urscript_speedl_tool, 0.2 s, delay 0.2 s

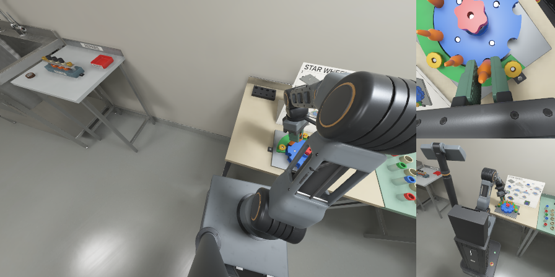R 378 527 310, 33 87 -38, -75 0 -66, 17. Base. Head 12 60. Camera 638, 0 87 50, 100 0 0

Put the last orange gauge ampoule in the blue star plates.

speedl(in_tool([-0.032, 0.000, 0.057, -0.03, -0.03, -0.01]), a=5)
rq_move(226)
set_base([0.000, 0.000, 0.00])
set_head([0.00, 0.00])
